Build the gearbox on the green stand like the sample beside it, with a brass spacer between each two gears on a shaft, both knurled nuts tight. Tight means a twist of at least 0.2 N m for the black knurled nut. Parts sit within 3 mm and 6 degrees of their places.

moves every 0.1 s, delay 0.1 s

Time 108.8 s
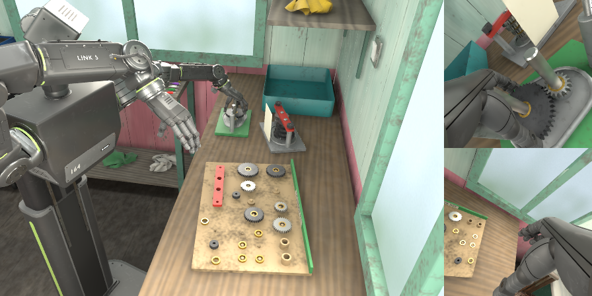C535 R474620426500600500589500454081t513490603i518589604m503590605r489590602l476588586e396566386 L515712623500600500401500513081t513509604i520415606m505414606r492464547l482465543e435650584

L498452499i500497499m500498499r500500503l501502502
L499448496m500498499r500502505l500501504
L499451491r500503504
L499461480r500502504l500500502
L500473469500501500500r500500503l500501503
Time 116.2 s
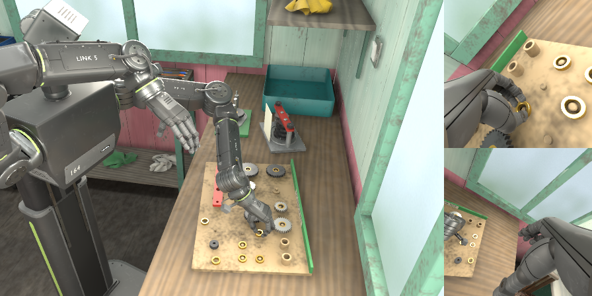C535 R474620426500600500589500454081t513490603i518589604m503590605r489590602l476588586e396567386 L528718443500600500405500530013t512470602i520446604m504444604r492466549l482467544e494643520

L499501501t503486494i498507497m500508497
L499498501t503488496i498506498m500507498r499499499l500499499
L499491501t503489496i499506498
L499482503t503487495i499508498m500507497e501488504
L498477509t503485494m500507497r500499499
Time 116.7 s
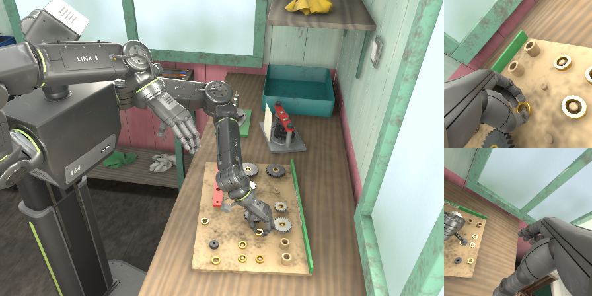C535 R474620425500600500589500454081t513490603i518589604m503590605r489590602l476588586e396567386 L528717444500600500405500530014t512471603i520446604m504445604r491465547l482465543e494643520

L497478519500499500500t502486494
L496482533i499506498
L496486547500498500500
L495487558
L494488566500498500500e479491560
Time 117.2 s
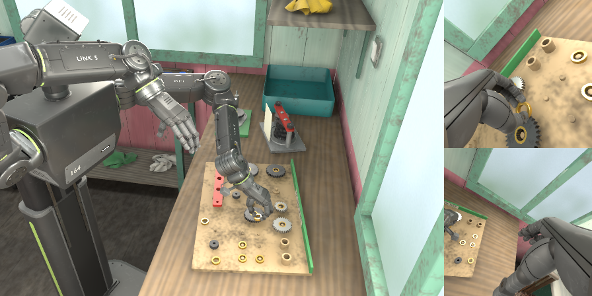C535 R474620425500600500589500454081t513490603i518589604m503590605r489590602l476588586e396567386 L527709455500600500404500529013t511471603i520447604m504445604r492464547l482465542e493638530

L493488570e473489563
L493487572500498500500
L493488572
L493487572501498500500
L493488573501498501500
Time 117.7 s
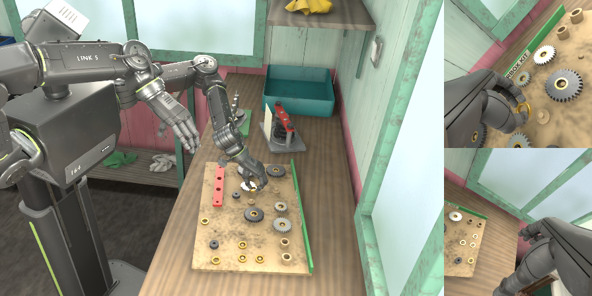C535 R474620426500600500589500454081t513490603i518589604m503590605r489590602l476588586e396567386 L525704483501600499404501527013t511471602i520447604m504445604r492464547l482465542e482634555

L493487573
L493487572500498500500
L493487572500498500500
L493487572500497500500
L493487572
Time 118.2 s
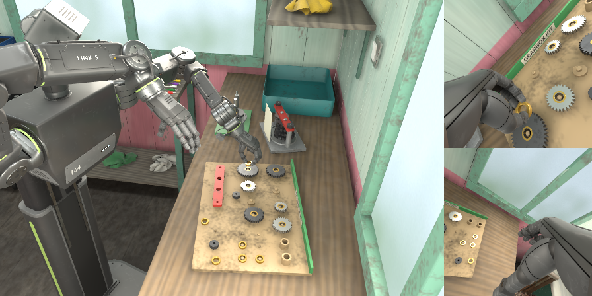C535 R474620426500600500589500454081t513490603i518589604m503590605r489590602l476588586e396567386 L523699513500600499403500524013t511471602i520447604m504445604r492464547l482465542e460634576

L493487572501498500500e444505523
L493488573501498500500e447507518
L493487572
L493488572500498500500
L493487572500498500500
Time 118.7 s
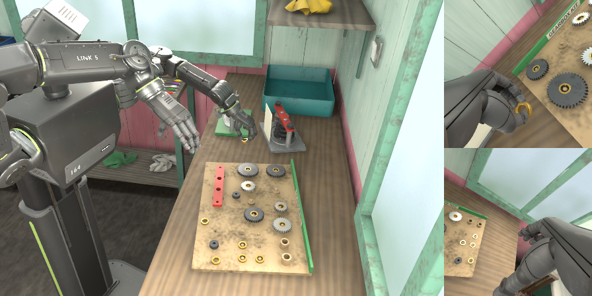C535 R474620426500600500589500454081t513490603i518589604m503590605r489590602l476588586e396567386 L521695542500600500402500521013t511471602i520447604m504445604r492464547l482465542e437636586

L493487572
L493487572501498500500e473500503
L493487572501498499500e477503502
L493487572501498499500e483505501
L493489573500498500500e489507500
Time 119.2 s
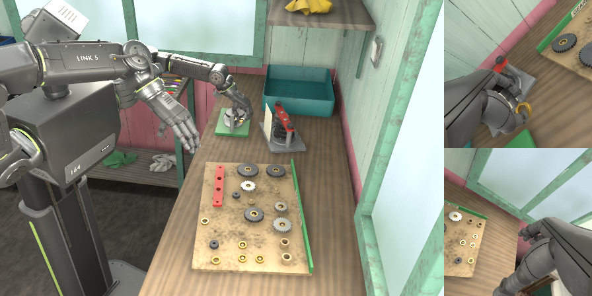C535 R474620426500600500589500454081t513490603i518589604m503590605r489590602l476588586e396567386 L519690571500600499402500519013t511471602i520447604m504445604r492464547l482465542e424636588

L493491573500498500500
L493495572501498500500
L493499572501498500500
L493501571
L493502566501498500500
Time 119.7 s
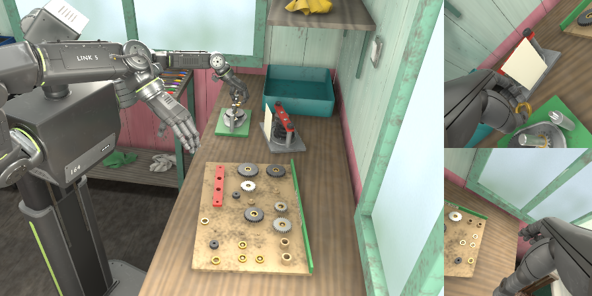C535 R474620426500600500589500454081t513490603i518589604m503590605r489590602l476588586e396567386 L516688601500600499401500516013t511471602i520447604m504445604r492464547l482465542e422639588

L494502558
L495503545
L496505531
L497505518
hold
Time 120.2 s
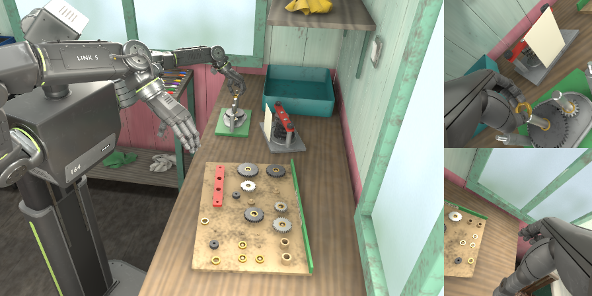C535 R474620426500600500589500454081t513490603i518589604m503590605r489590602l476588586e396567386 L515690621500600499401500514013t511471602i520447604m504445604r492464547l482465542e429640587

hold
L499500500501499500500
hold
hold
hold
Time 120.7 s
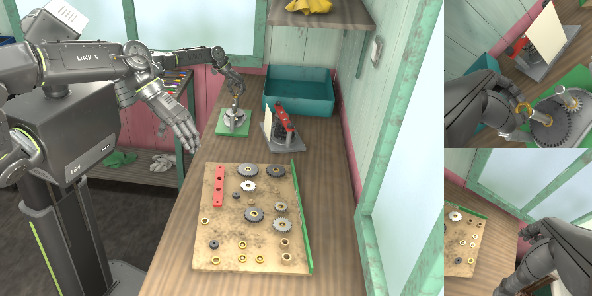C535 R474620426500600500589500454081t513490603i518589604m503590605r489590602l476588586e396567386 L515690623500600500401500514013t511471602i520447604m504445604r492464547l482465542e431641587

hold
hold
L498499499
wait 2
L498499499500500501500
L499500497503500506500
L500502496505500511500
L501503496505500511500
L500504497
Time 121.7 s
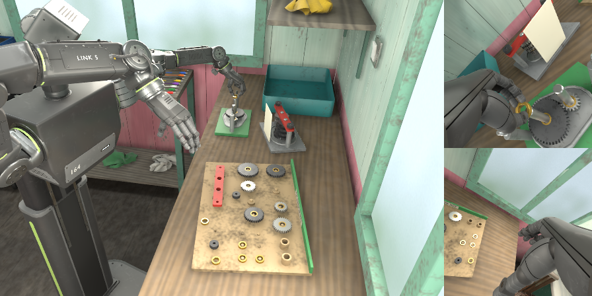C535 R474620426500600500589500454081t513490603i518589604m503590605r489590602l476588586e396567386 L514691622495600502401495513013t511471602i520447604m504445604r492464547l482465542e432639587

L499504499
L499505499
L499505500
L499505499
L499504499
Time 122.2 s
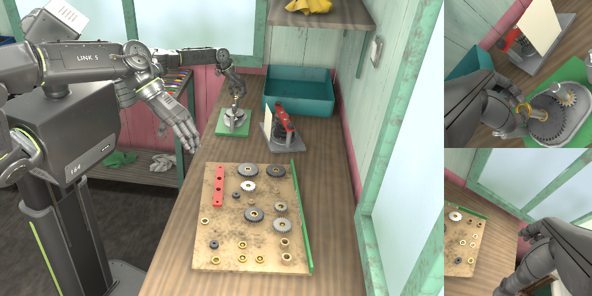C535 R474620426500600500589500454081t513490603i518589604m503590605r489590602l476588586e396567386 L515693622488599505402488513013t511471602i520447604m504445604r492464547l482465542e434638586

hold
hold
hold
hold
L498508500
L498519500
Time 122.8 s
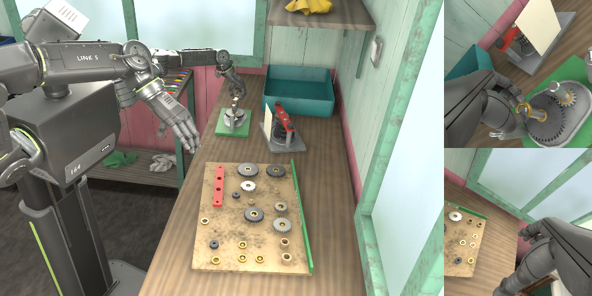C535 R474620426500600500589500454081t513490603i518589604m503590605r489590602l476588586e396567386 L515695622489599505402488513013t511471602i520447604m504445604r492464547l482465542e435639586

L498532499
L499540500t504480492i499511497m500513496
L500538500t503477490i498513496m500515495
L499529500
L498517500t503477491i498510497m500513495
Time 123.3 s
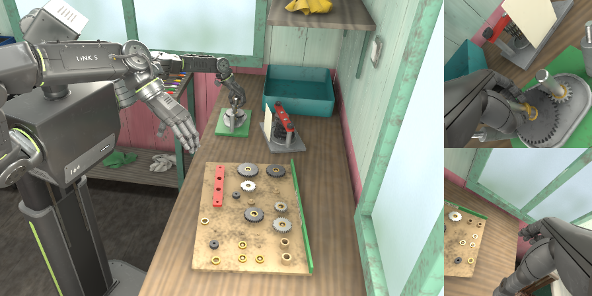C535 R474620426500600500589500454081t513490603i518589604m503590605r489590602l476588586e396567386 L515706622489599505402488513013t512472603i520448604m504445604r492464547l482465542e437642585

Lt503480493i499507498m501511496
Lt502483494i499505498m501509496
Lt502486496i499504499m501508497
Lt501490497i499503499m500507498
Lt501491497i500503499m500506498
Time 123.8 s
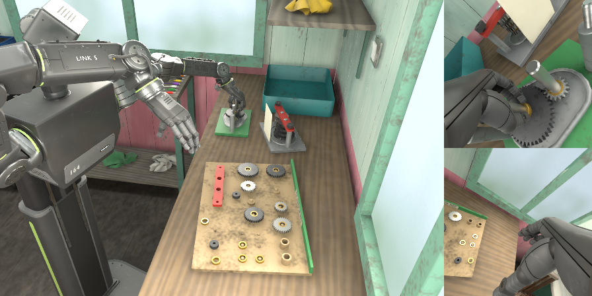C535 R474620425500600500589500454081t513490603i518589604m503590605r489590602l476588586e396567386 L515710622489599505402488513013t512472603i520448604m505445605r492464547l482465542e439643585

Lt500492498i500503499
hold
Lt500488497i499504499m500507498
Lt501487496i499505499m500508497
hold
Lt500488496
Lt500489497i499504499
Lt500490497m500507498
Lt500491498i499503499
Lt500492498m500506498
Li499502499
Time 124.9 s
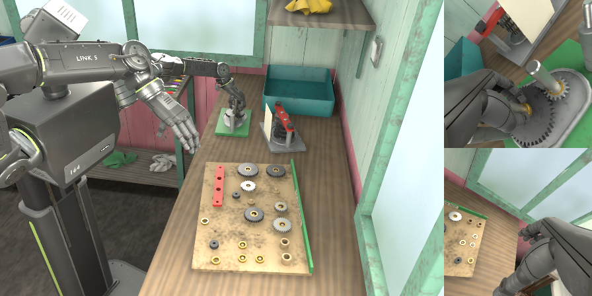C535 R474620425500600500589500454081t513490603i518589604m503590605r489590602l476588586e396567386 L515710622489599505402488513014t512472604i520448605m505445605r492464547l482465542e439643585

Lt500493498m500505498
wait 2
Lt500496499i500501500m500503499
L498500500t500500501i500501500m500501500
Lt500501500i500499500m500499500
L498497500t500502500i500498500m500498500
L498489500t500502500i500497500m500497500
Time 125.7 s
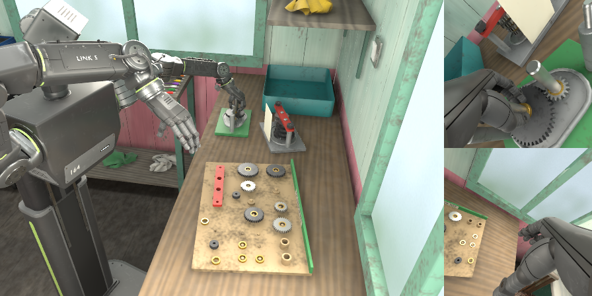C535 R474620426500600500589500454081t513490603i518589604m503590605r489590602l476588586e396567386 L515710622489599505402488513015t512473604i520447605m505444605r492464547l482465542e439643585

L498478499t500503500i500497500m500497500
L498464498t500510500i500492500m500492500r500501503l500501501
L498455495t500512500i500490500m500492500l500501504
L498454487500501500500r500501506
L499459477m500497500l501501505e482492504
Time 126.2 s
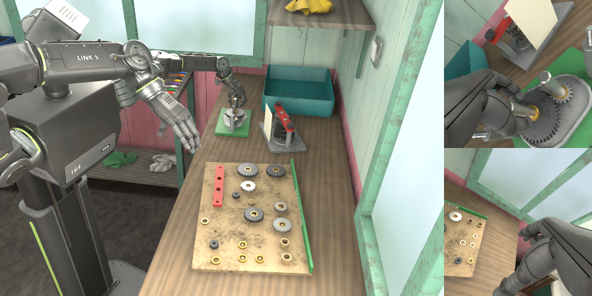C535 R474620426500600500589500454081t513490603i518589604m503590605r489590602l476588586e396567386 L515701622489599505402488513033t512482604i520438605m505436605r492465549l482466544e435640586

L499469463500502499500i500498500
L499479451500503499500t500501501r500500502l500501503
L498487440499503499500
L498492433499503499500r500500501l500500501
L498495429498503499500r500500501
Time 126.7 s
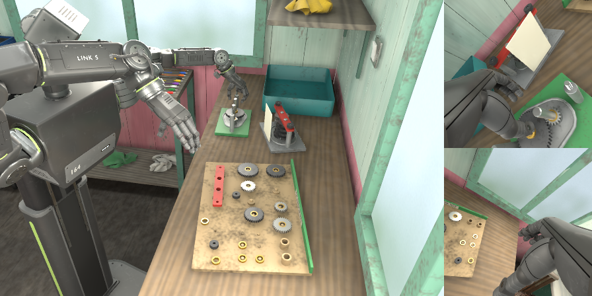C535 R474620426500600500589500454081t513490603i518589604m503590605r489590602l476588586e396567386 L515689607489599506402489516042t512488604i520434605m505433605r492466554l482468549e426637588

L498498427498503499500
L499501427498504499500r500501501e497499500
L498504427498504499500
L498506427498504499500
L498508427498503499500
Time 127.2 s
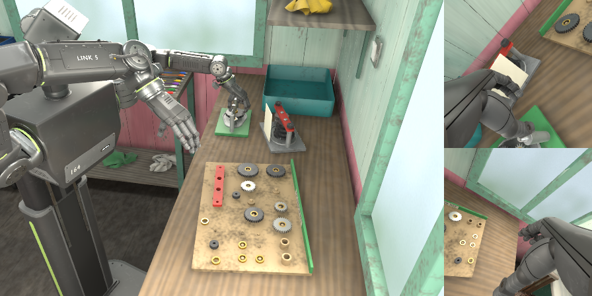C535 R474620426500600500589500454081t513490603i518589604m503590605r489590602l476588586e396566386 L515688579491599505403490520042t512488605i520434605m505433605r492466555l482467550e422635588

L498509427498503498500
L498510427499503498500e523501497
L499509428499504498500e528502496
L499509428e534503494
L499509428498503499500e538502492
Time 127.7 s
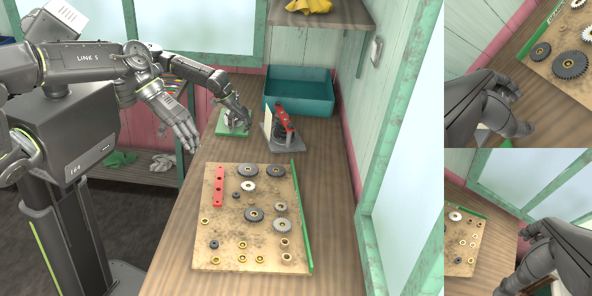C535 R474620426500600500589500454081t513490603i518589604m503590605r489590602l476588586e396567386 L515692550493600504403492524042t512488605i520434605m505433605r492466556l482467550e429634588

L498509428498503499500
L498509428498504499500
L498509428
L498509428499503499500
L498509428499503498500
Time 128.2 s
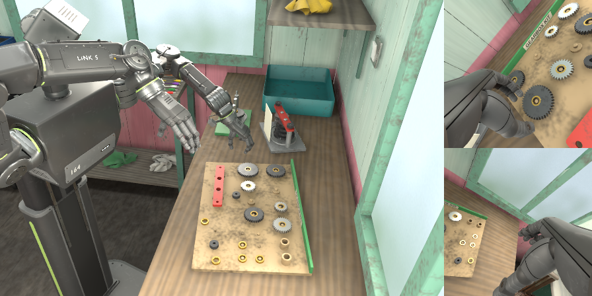C535 R474620426500600500589500454081t513490603i518589604m503590605r489590602l476588586e396567386 L515696521495600503405494529042t512488605i520434605m505433605r492466556l482467550e447634583

L498509428499504498500
L498509428498504498500
L498509428
L498509429498503499500e552503447
L499509428499503498500e549502443
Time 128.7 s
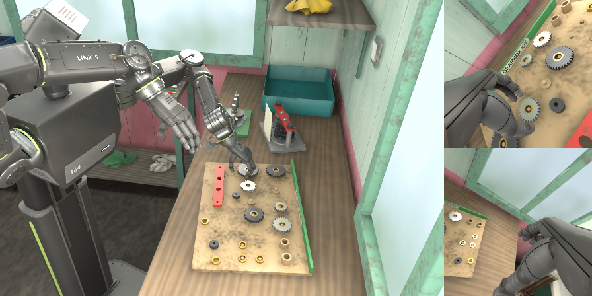C535 R474620426500600500589500454081t513490603i518589604m503590605r489590602l476588586e396567386 L515700492496600502406496533042t512488605i520434605m505433605r492466556l482467550e470635568

L498509429499504498500
L498509428
L498509429499503499500
L498509429498503498500e527508433
L498509430498504498500e521509434
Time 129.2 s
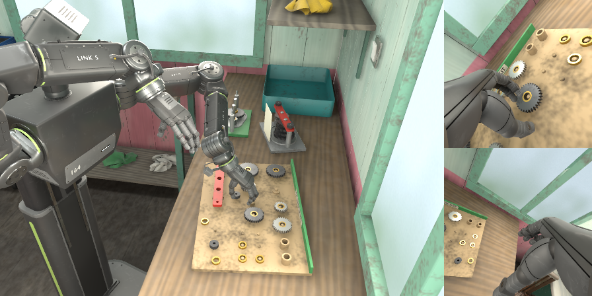C535 R474620426500600500589500454081t513490603i518589604m503590605r489590602l476588586e396566386 L515705463498600502407498537042t512488605i520434605m505433605r492466556l482467550e488637544

L498507434
L498507440499503499500
L498505453499502499500
L499504466
L499502480499501499500
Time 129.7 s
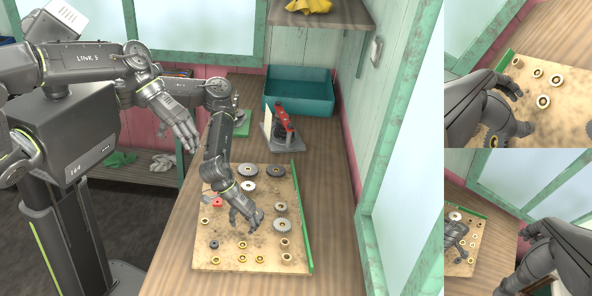C535 R474620426500600500589500454081t513490603i518589604m503590605r489590602l476588586e396566386 L515708439499600500409499541042t512488605i520434605m505433605r492466556l482467550e494641520

hold
L499500497
hold
hold
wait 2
L499499501
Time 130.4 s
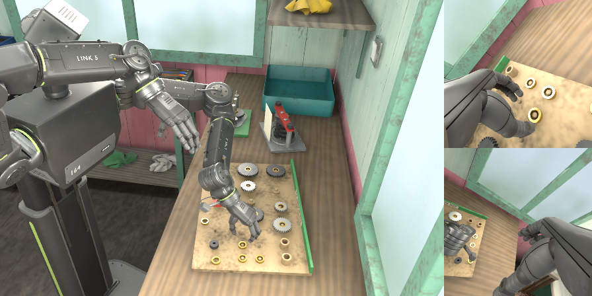C535 R474620426500600500589500454081t513490603i518589604m503590605r489590602l476588586e396566386 L515709432500600500409500542042t512488605i520434605m505433605r492466556l482467550e495642515

hold
L500499501
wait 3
L499506500t500497500i500502500m500503500
L499513500t501495499m500502500
L499520500t501484497i499507499m500507498r500500498l500500499
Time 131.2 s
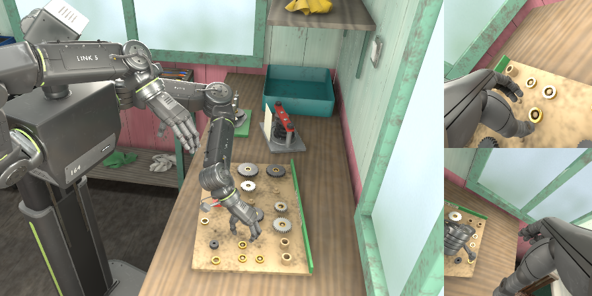C535 R474620426500600500589500454081t513490603i518589604m503590605r489590602l476588586e396566386 L515710432500600500409500542039t512486605i520434605m505435605r492466556l482467550e495642515

L499522500t500498500i500501500m500501500r500499500l501500500e499509493
L498521500t500491498i500505499m500505499r500500499l500500499e499508493
L499516500t500507501i501499501m500498501r500500501l500500501e499507495
L499510500t500506501
hold
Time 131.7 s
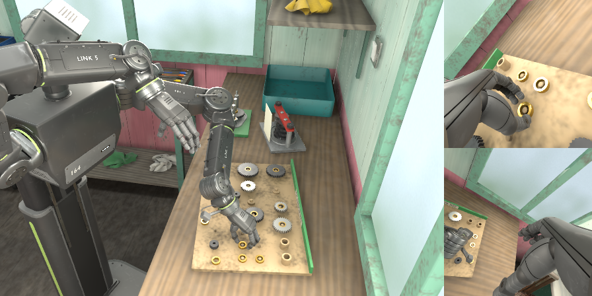C535 R474620426500600500589500454081t513490603i518589604m503590605r489590602l476588586e396567386 L515717432500600500409500542026t513477603i520439605m505439604r492466555l482467549e494646514

L499501500i500499500
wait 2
Lt500502500
hold
Lt500497500i500503500m500503500
Lt500495500i500505500m500508500
Li500505500m500505500
Lt500495500i500505500m500505500
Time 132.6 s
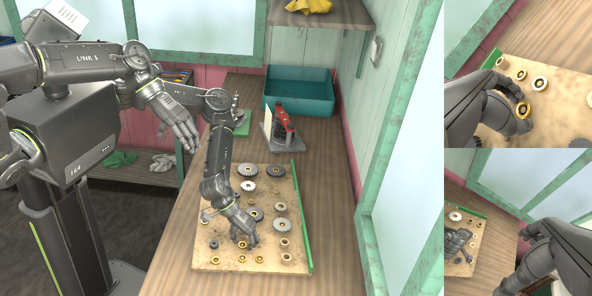C535 R474620426500600500589500454081t513490603i518589604m503590605r489590602l476588586e396567386 L515718432500600500409500542031t513483605i520439605m505440605r492466556l482467550e494646513

Lt500496500i500505500m500504500
Lt500495500i500504500
Lt500499500i500501500m500501500
Lt501485496i499506498m499506497r500500499l501500499
Lt503473489i498512495m499512494r500500497l501500498
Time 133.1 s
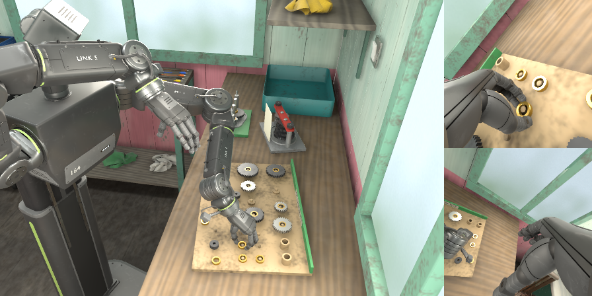C535 R474620426500600500589500454081t513490603i518589604m503590605r489590602l476588586e396567386 L515718432500600500409500542022t513479605i520445606m506445605r492466556l482467550e494646513

L499497500t503470488i498514495m499513494
L499492501t503473489i498514495m500513495l501500498
L499485503t503475490r500500498l501500498
L499480508t503477491i497513496m500513495r500500498
L498480518500499500500t502479492i497512496m500512495r500500498l500500498
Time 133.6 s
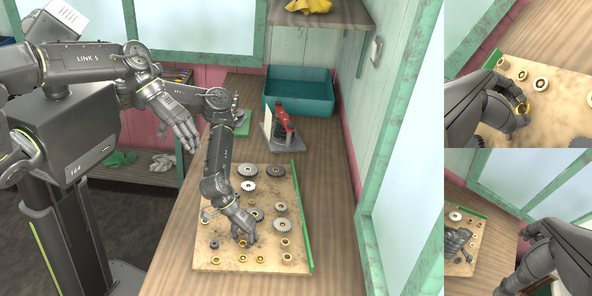C535 R474620425500600500589500454081t513490603i518589604m503590605r489590602l476588586e396567386 L515717432500600500409500542018t513476604i521446605m505446605r492466552l483467547e494646514

L498483529t502481494i498510497m500510496r500500498l500500498
L498487544500498500500t502484495i499509498m500508497r500500498
L499488555500497500500t501485496r500500498l500499498e492488550
L498488563500497500500t501486496i498508498m499507497r500499498
L498488567501497500500t501487497i498507498
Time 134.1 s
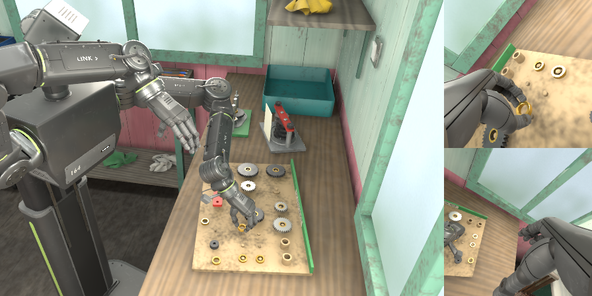C535 R474620425500600500589500454081t513490603i518589604m503590605r489590602l476588586e396567386 L515710445500600499409501540019t512477604i521446605m506446605r492467549l482467545e493642527

L497488569501497500500t502488497i499506498m500506498l500499499
L498488570501496500500r499499499
L498488571
L498488571500496501500l500499499
L497488571
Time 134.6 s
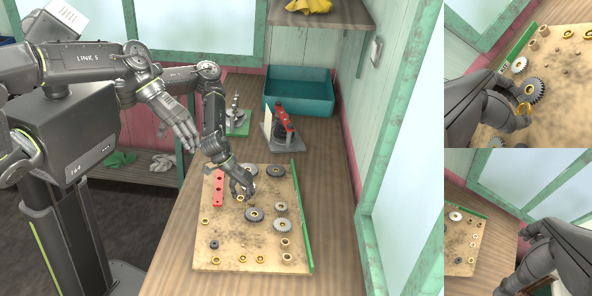C535 R474620426500600500589500454081t513490603i518589604m503590605r489590602l476588586e396567386 L515706473501600499407501536019t513478604i520446605m505446605r491465548l482466543e483638553

L497488570500496500500
L497488570501496500500t501487496r500499499
L497488570501496500500
L497487570501497500500
L498487570501497500500t501486496i498508498m499507497e439497531
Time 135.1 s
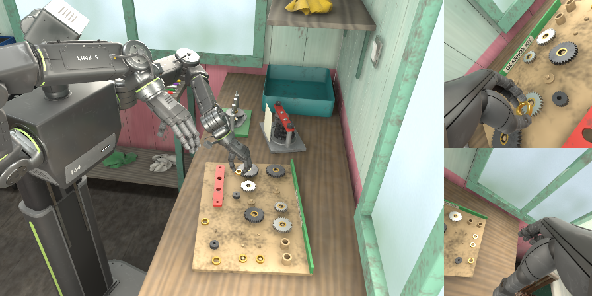C535 R474620426500600500589500454081t513490603i518589604m503590605r489590602l476588586e396567386 L514701501500600499405500531019t513477604i520446605m505446605r491464547l482465542e461635575

L498488570500497500500t501485496e440500526
L498488570500496500500i498508497
L497488570500496500500
L497487570501496500500
L497487570501496500500t502483495i499508498m501508497e457495508
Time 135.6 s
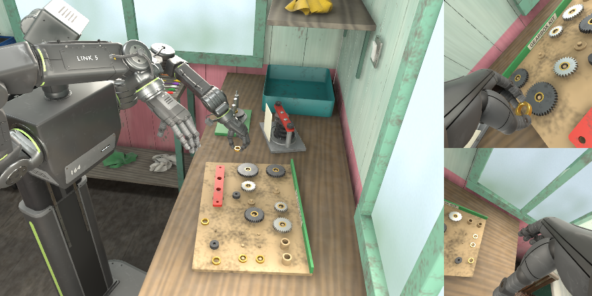C535 R474620426500600500589500454081t513490603i518589604m503590605r489590602l476588586e396567386 L514696530500600499404500527019t512477604i520446605m504446605r491464547l482465542e437634586

L498487570t502481494i499509497e462496506
L498487570500497500500t502480494i499510497m500509497e467498504
L498487570500497499500t502481494
L497487570500496499500i498509497
L497488570501496500500t502482494m500508496
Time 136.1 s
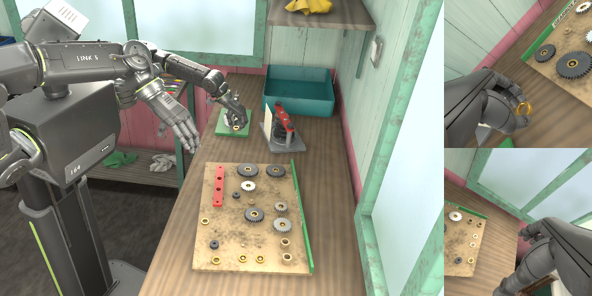C535 R474620426500600500589500454081t513490603i518589604m503590605r489590602l476588586e396567386 L513692558500600499403500522018t512477604i520446605m505446605r491464547l482465542e422632588

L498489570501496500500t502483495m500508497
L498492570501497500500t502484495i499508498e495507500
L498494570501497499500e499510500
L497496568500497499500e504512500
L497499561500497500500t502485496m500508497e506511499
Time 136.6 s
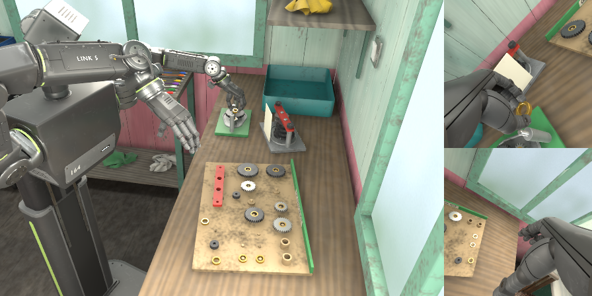C535 R474620426500600500589500454081t513490603i518589604m503590605r489590602l476588586e396567386 L513688587500600499402500518019t512477604i520446605m505446605r491464547l482465542e417633588

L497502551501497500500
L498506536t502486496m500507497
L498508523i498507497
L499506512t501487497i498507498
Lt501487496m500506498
